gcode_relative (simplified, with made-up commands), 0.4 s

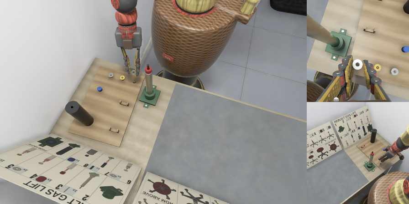R 361 -75 119, 24 18 -96, 58 -81 -1, 22. Camera 653 258 752, -32 -25 -92, -59 81 -1

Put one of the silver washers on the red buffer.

G91 G1 X4.8 Y20.4 Z94.7 A-0.1 B-0.4 C4.9 S0.0
